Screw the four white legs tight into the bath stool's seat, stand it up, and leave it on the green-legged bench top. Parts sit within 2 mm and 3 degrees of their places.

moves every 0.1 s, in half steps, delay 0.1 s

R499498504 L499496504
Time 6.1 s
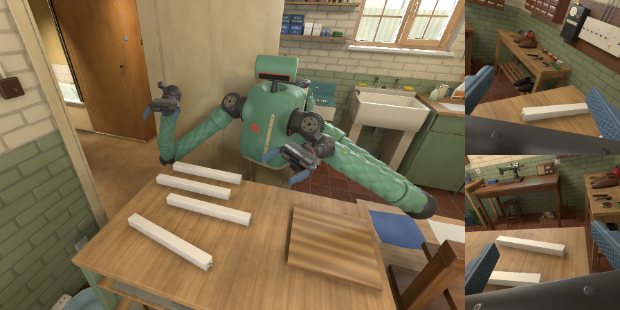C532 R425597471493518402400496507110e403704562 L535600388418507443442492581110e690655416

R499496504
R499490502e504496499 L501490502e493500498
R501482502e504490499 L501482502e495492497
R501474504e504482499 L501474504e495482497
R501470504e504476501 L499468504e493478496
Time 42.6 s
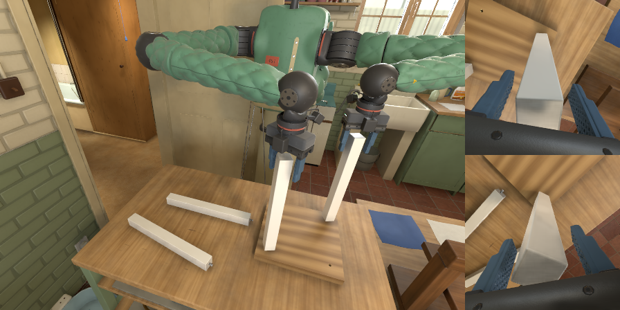C532 R537591372501600501574500433066e438528453 L599592405500600500600500494066e721518429

R496498504500406500500
R500498504500422500500 L500498502500496500500
R502498504500448500500
R504496504500470500500
R502496504500486500500
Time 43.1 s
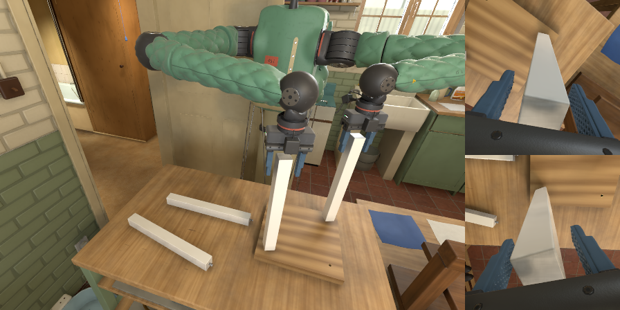C532 R536592372500600500600500500066e438528453 L599592405500600500600500507066e721519429

hold
hold
hold
hold
R494496505500500500460 L496496502500502500460
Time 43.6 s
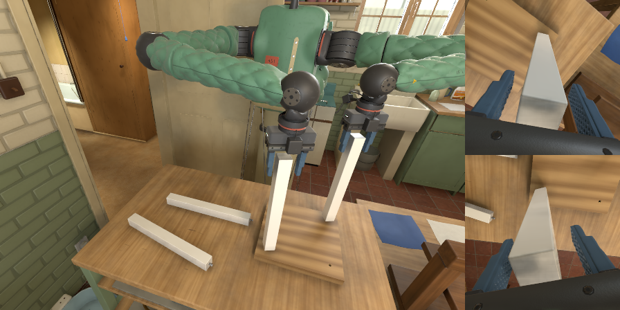C532 R537592372500600500600500507066e439528453 L599592405500600500600500507066e721519429

R493496507500498500460 L494496503500502500460
R494496505500500500460 L494496505500502500460
R498496504500504500462 L496496504500504500500
R498496504500506500500 L498496504500506500500
R498496504500510500500 L500498504500508500500
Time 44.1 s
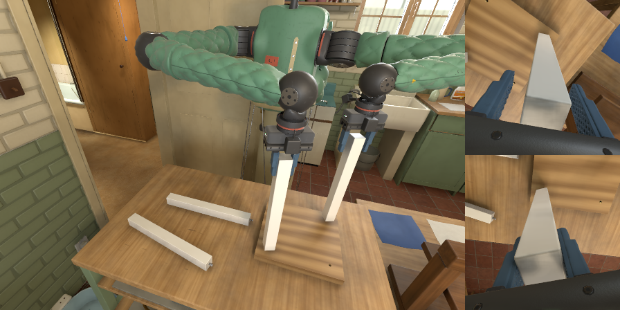C532 R536592372500600500600500506036e438528453 L598592405500600501600500505066e721518429

R498498504500532500500 L500498504500526500460
R498498504500558500500 L498498504500550500490e493496493
R498498504500584500500 L498498504500576500490
R498498502500602500500e513500493 L498498502500598500490e493498493
R498498502500610500500 L498498502500606500500
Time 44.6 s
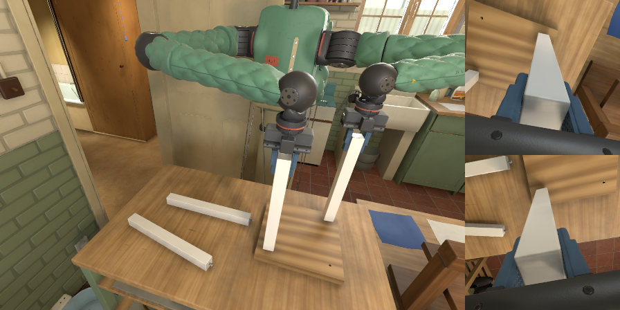C532 R536592373500600500594500467036e438528454 L598592406500600501596500471036e721518429

R498498504500612502500 L498498502498608500500e491494493
R498498504500612502500 L498498504498606500500
R498498504500614502500 L498498504498608500500
R498498504500612500500 L498498504498608500500
R498498504500614502500 L498498502500610500500e497498494
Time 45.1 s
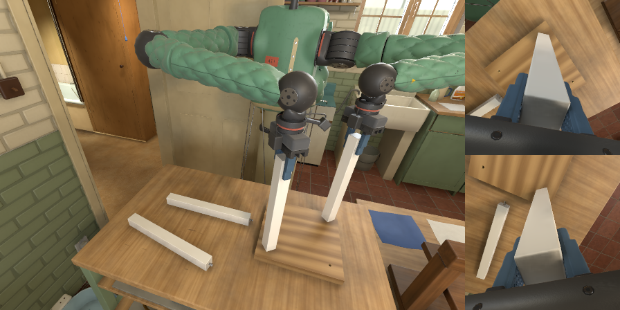C532 R536592372501600500523500403036e438527453 L598592405501600500531500405036e720518428

R498498504500612502500 L498498502500608500500
R498498504500610500500 L498498502500606500500
R498498504500612500500 L498498504498608502500e498500498
R498498504500612502500 L498498504500608502500
R498498504500614500500 L498498504500608502500
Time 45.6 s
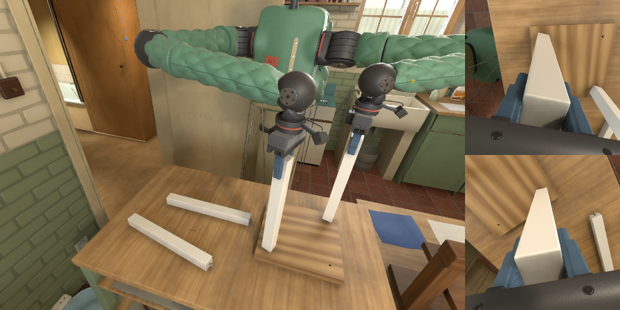C532 R536592372501600500430500429036e437526454 L598592405501600500439500421036e721518428

R498498504500614500500e513498491 L498498504500608500500e495500494
R498498504500614500500 L496498504500610500500
R500498504500612500500 L496498502500608500500
R498498502502612500500 L498498502500608502500e500500498
R498498502502612500500 L500498504500598502500
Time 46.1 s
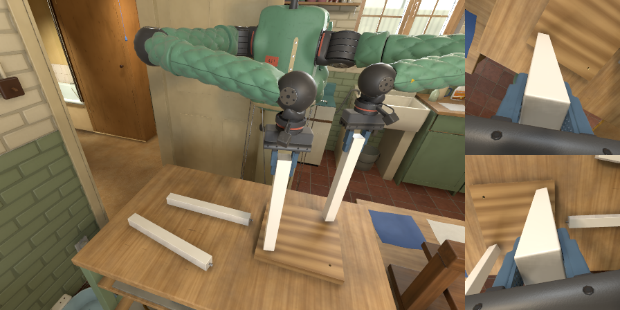C532 R536592373500600499403500523036e438525454 L598592405501600500400501507036e720518428

R498498504500614500500 L498498504500580502500
R500498504500608500500 L498498504500554500500
R498498504500592500500 L498498504500528500500
R498498504500570500500
R498498504500538500500
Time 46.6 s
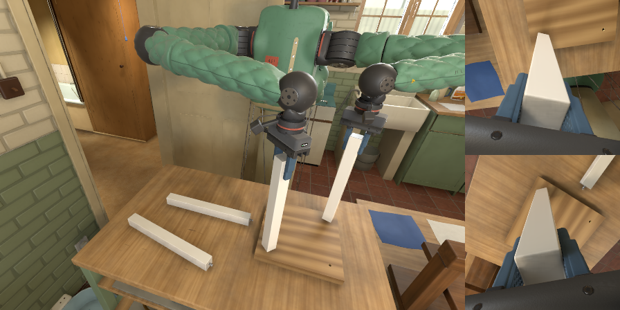C532 R536592372500600500463500593036e438524453 L598592405500600500423500563036e721518429

hold
hold
R498498502500492500524 L498498504500492500524
R498498502500480500500 L498498504500480500500
R498498504500454500500 L498496502500454500500e491494493
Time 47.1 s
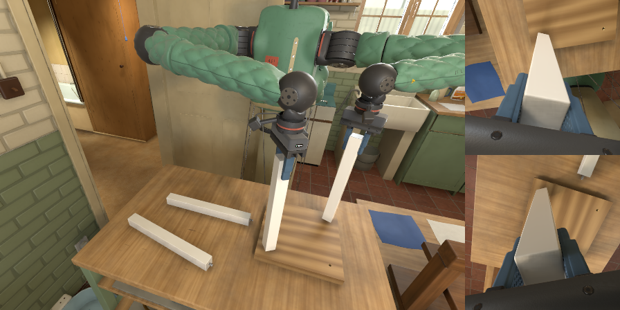C532 R536592372500600500477500597036e438524453 L598592405500600500422500562044e721518429

R500496504500430500500e515506490 L498496502500428500500
R498496504500406500500 L498494504500406500500
R498494504498394500500 L499496506500394500500
R498498504500390500500 L498498504500390500500e493500493
R500496504500386500500 L498498504500386500500
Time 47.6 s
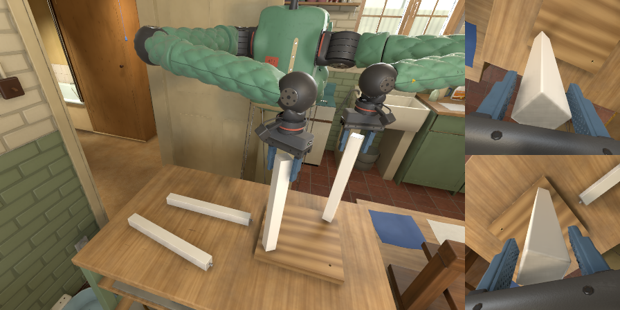C532 R536592372500600500429500570060e438524454 L598592405500600500401500511060e721518429

R500498504500386500500 L498496502500386500500e493496493
R498498504500386498500 L500498504500386500500
R498496502500388498500 L498496502500388500500
R498496502500386500500 L498498504500386498500e489498489
R500496504500388500500 L498496504500388498500
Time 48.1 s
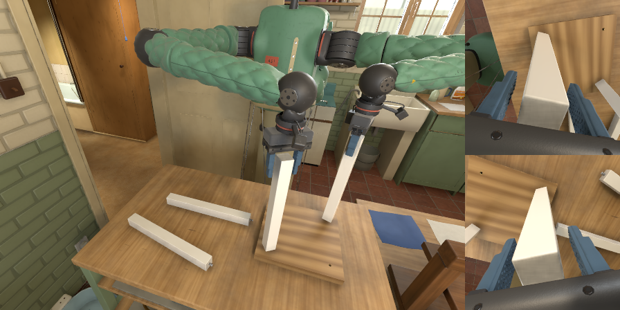C532 R536592372500600500406500467060e438526454 L598592405500600500447500415060e721518429

R500498504500388500500 L498496504500388500500e491494493
R498498504500386500500 L500498504500386500500
R498496504500388500500 L498496502500388500500
R498496504500386498500 L498496504500386500500e493500493
R498498504500386498500 L498496504500386500500
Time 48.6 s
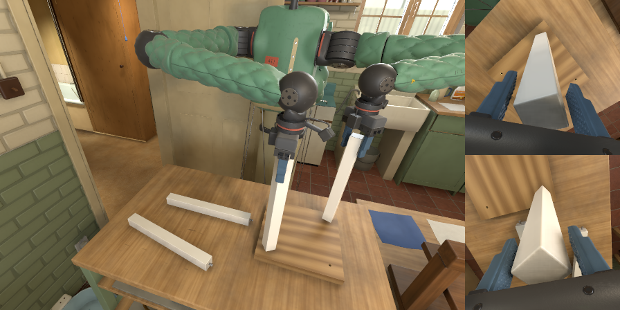C532 R536592372500600500478500402060e438527453 L598592405500600500543500410060e720518428

R498498504500386500500 L498496504500386500500
R498498504500388500500 L498498504500388500500e495500494
R498496502500386500500 L498498504500386500500
R498496502500388500500e515502490 L498496504500388500500
R500496502500386500500 L498496504500386500500
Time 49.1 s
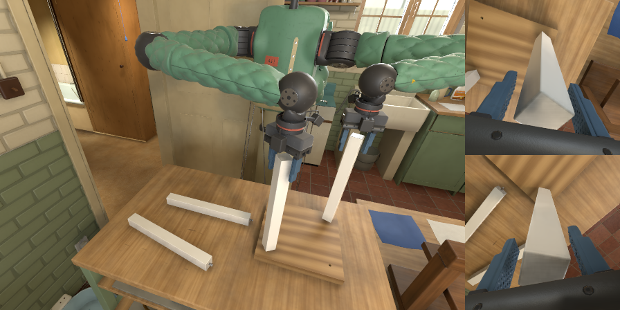C532 R536592373500600501571501430060e438528453 L598592405500600501599500489060e721518428

R500496504500392500500 L498496502500390500500
R498498504500400500500 L500498504500400500500e491498495
R498496504500420500460 L498498504500420500460
R498496504500454498460 L498496504500454500460
R498496504498482498460 L498496504500482500460
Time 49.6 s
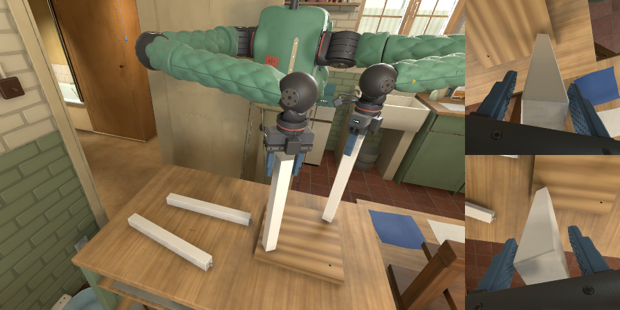C532 R536592372499600501599501513059e438528453 L598592405500600501569500572060e721518429

R498498504498498500490 L498498504500500500460
R498498502500514500490 L498498504500516500490
R498498502500548500490 L500498502500548500490
R498498502500580500490 L500498502500580500490
R500498504500600502500e513500491 L498498502498600500500e493496493
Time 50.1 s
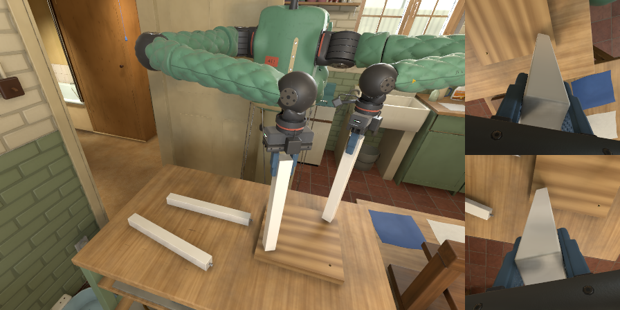C532 R536592372500600500600500507036e438528454 L598592405500600501574500567036e721518429

R498498504500608502500 L498498504498608500500
R498498504500612500500 L498498504498612500500
R496498502500614500500 L498498502498614500500e491496493
R498498504500612502500 L498498502498612500500
R498498504500614502500 L498498502498614500500
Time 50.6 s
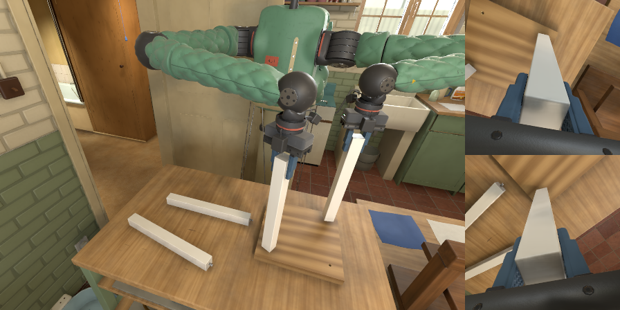C532 R536592372500600500563500422036e438528454 L598592406500600501598500478036e720518428

R498498504500614502500e515498490 L498498504498614500500
R498498504500612500500 L498498502498612502500
R498498504500614502500 L498498502498614502500
R498498504500614500500 L498498502498612502500
R498498502500612500500 L496498504498612502500e494500497
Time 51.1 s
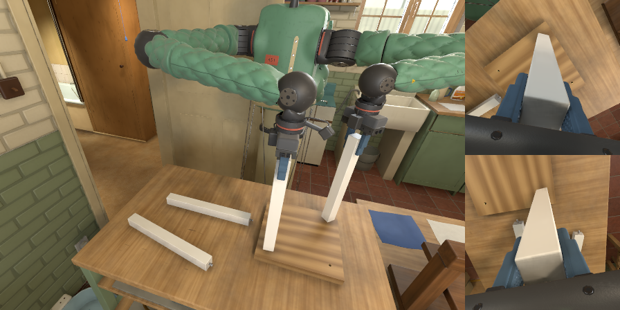C532 R536592373501600500467500406036e438527454 L599592405501600501532500405036e720518428

R498498502500612500500e515500490 L496498504498612502500
R498498504500612500500 L496498504500612502500e496500496
R498498504500612500500e515496490 L498498502500612502500
R500498504500614500500 L498498504500614502500
R500498504500614500500 L498498504500614502500
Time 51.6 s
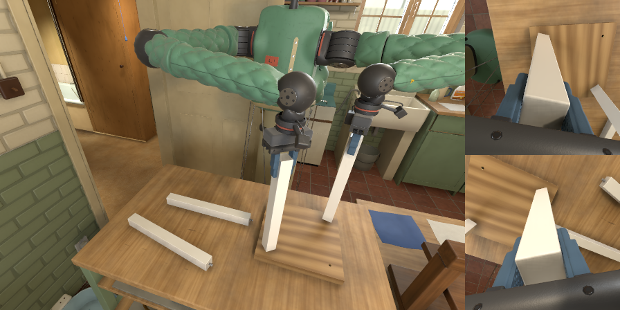C532 R536592372501600500402501478036e437526454 L598592405501600500437500422036e720517428

R500498504500612500500 L498498504500614502500
R498498504500612500500 L498498504500614502500
R498498504500612500500 L498498504500612502500e498498498
R498498504500610500500 L496498504500608500500
R498498504500602500500 L496498504500602500500
